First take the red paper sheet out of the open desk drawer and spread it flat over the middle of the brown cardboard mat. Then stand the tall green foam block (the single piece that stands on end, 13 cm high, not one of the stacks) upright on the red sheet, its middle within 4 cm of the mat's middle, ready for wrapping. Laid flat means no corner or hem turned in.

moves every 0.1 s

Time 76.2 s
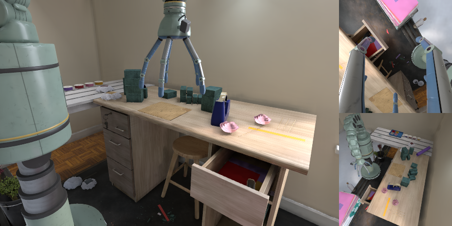C520 R501534394500600500421500561182t500400692i595469692m559581692r441581692l405469692e460423395

hold
R503500499501503500500t500506500i494502500m497495500r503495500l506502500
R506500498502508500500t500512500i489504500m493491500r507491500l511504500
R508501497503512501500t500511500i489504500m493491500r507491500l511504500
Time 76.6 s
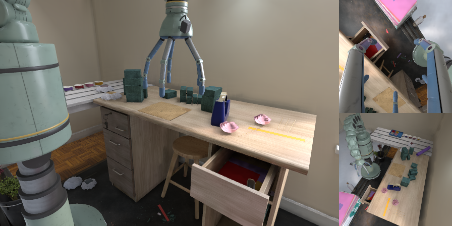C520 R503534394500600502426499567169t500409692i586472692m553573692r447573692l414472692e461424394

R509501496504516501500t500508500i490503500m494491500r506491500l510503500
R512501495504518501500t500506500i490503500m494491500r506491500l510503500
R513501495504518501500t500505500i490503500m494491500r506491500l510503500
R512502496504519501500t500506500i490503500m494491500r506491500l510503500
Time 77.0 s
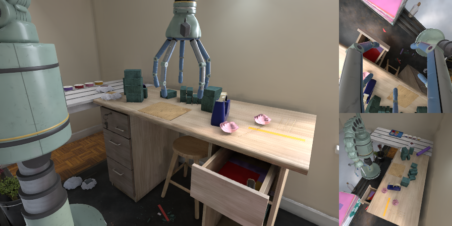C520 R508535392499600509446492584145t500418692i573476692m545562692r455562692l427476692e464428392

R512501496504519501500t500507500i490503500m494491500r506491500l510503500
R512502496505519501500t500508500i490503500m494491500r506491500l510503500
R512502496505518501500t500508500i489503500m493491500r507491500l511503500
R513501495504518500500t500509500i489503500m493491500r507491500l511503500
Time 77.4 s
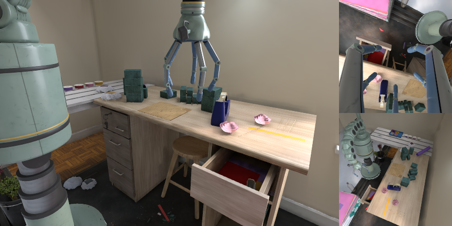C520 R513535391501599516471485594120t500428692i560480692m537551692r463551692l440480692e467434391

R512501495504519501500t500509500i489504500m493491500r507491500l511504500
R511502496504519501500t500509500i489504500m493491500r507491500l511504500
R512501496504519500500t500509500i489504500m493490500r507490500l511504500
R512501496504518500500t500510500i489504500m493490500r507490500l511504500
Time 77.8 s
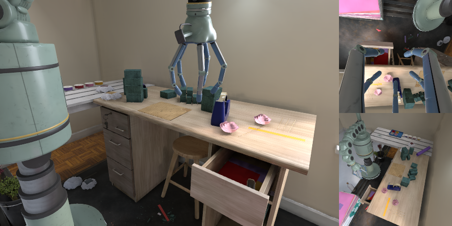C520 R518535390505598521498479598092t500440692i546485692m528539692r472539692l454485692e469439389

R512502495505518501500t500510500i488504500m493490500r507490500l512504500
R511502495505519501500t500511500i488504500m493490500r507490500l512504500
R513501495504519500500t500512500i488504500m493490500r507490500l512504500
R511503497505519501500t500512500i488504500m492490500r508490500l512504500
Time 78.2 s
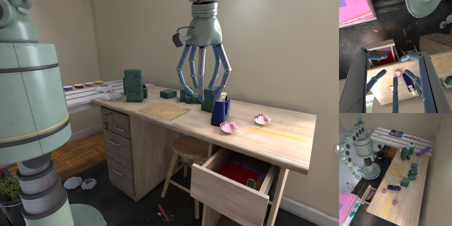C520 R524536388509596526525472593061t500455692i532490692m519527692r481527692l468490692e470445387

R512503497505519501500t500512500i488504500m492490500r508490500l512504500
R512501497505519501500t500513500i488504500m492490500r508490500l512504500
R512502499504518501500t500513500i494502500m496495500r504495500l506502500
R513504500504518501500t500513500i494502500m496495500r504495500l506502500
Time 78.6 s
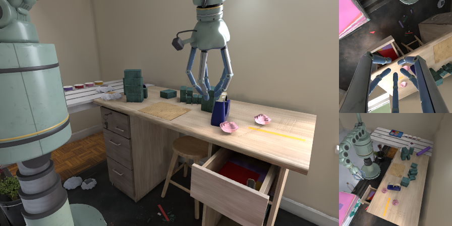C520 R529537388515594530549467580033t500472692i519494692m512516692r488516692l481494692e472449385

R513503500505519501500t500513500i496501500l504501500
R513503500505519500500t500504498i492503497m495493497r505493497l508503497
R513503501505519500500t500513494i479507491m487483491r513483491l521507491
R514503502505519500500t500502499i498501499m499498499r501498499l502501499
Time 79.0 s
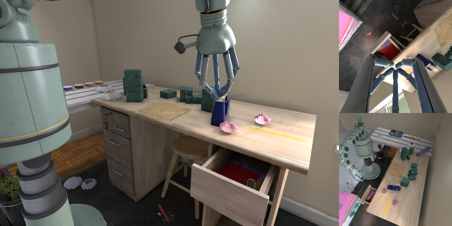C520 R535538388522592531570463561007t500486688i506498688m505506688r495506688l494498688e472452384

R514504502504519501500t500509499i493502498m496494498r504494498l507502498
R514505503504519501500t500512497i486505493m490487493r510487493l515505493
R514505504505519501500t500497502i507498502m504505502r496505502l493498502
R514505503505519500500t500494503i509497504m505507503r495507503l490497504
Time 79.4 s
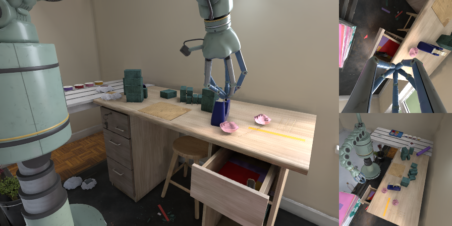C520 R542540389529591531584461537009t500488690i509497689m506508689r494508689l491497689e473454385

R514505504504519500500i509497504
R513505505504519501500
R515504504504519501500
R515505504505518500500
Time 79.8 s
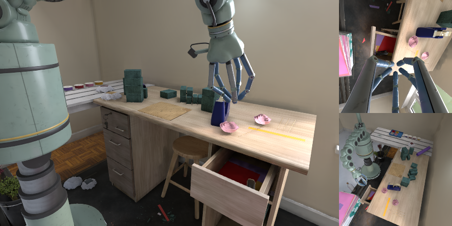C520 R548542391535589528592461510019t500484692i515495692m509513691r491513691l485495692e474456387

R514505505505518500500
R513504504504517501500
R511504503503514501500
R507503503502509500500
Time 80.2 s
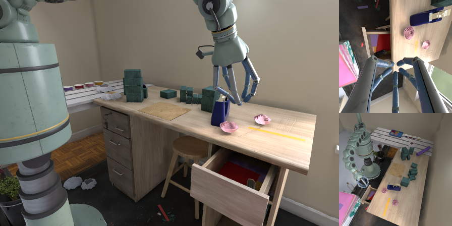C520 R553544393540589524592463487019t500484692i515495692m509513691r491513691l485495692e475458390

hold
hold
hold
hold
R500502500
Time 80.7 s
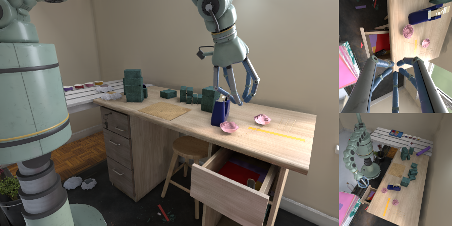C520 R554544393540588524591462485019t500484692i515495692m509513691r491513691l485495692e475458391

R500506500e499506500
R500511499e500512500
R500516499e500517500
R501521500
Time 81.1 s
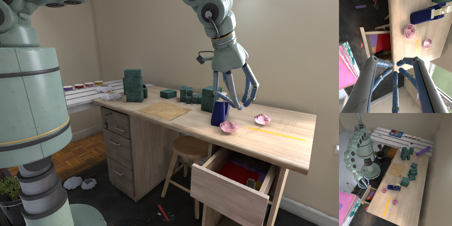C520 R554548393540588524591462485019t500484692i515495692m509513691r491513691l485495692e475463391

R500517501e500514500
R500514500e500513500
R500515500e500516500
R501518500e500519500
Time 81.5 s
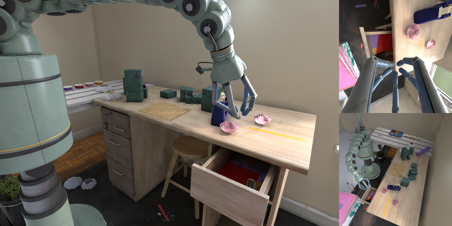C520 R554555393540588524591462485019t500484692i515495692m509513691r491513691l484495692e475469391

R500518500e500518500
R500519500e500519500
R500518500e500518500
R500519500e500519500
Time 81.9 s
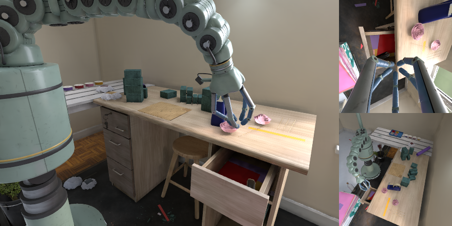C520 R554564393540588524591462485019t500484692i515495692m509513691r491513691l485495692e475477391

R500520500e499521500
R500521500e500521500
R500521500e500520500
R500517500e500517500
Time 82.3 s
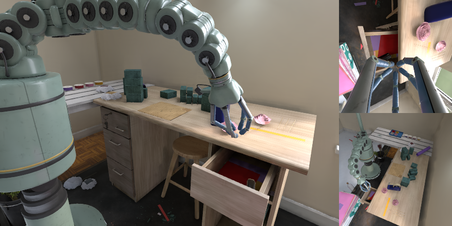C520 R554572393540588524591462485019t500484692i515495692m509513691r491513691l485495692e475486391

R500516500e500516500
R500518500e500518500
R500519500e500519500
R500519500e500519500
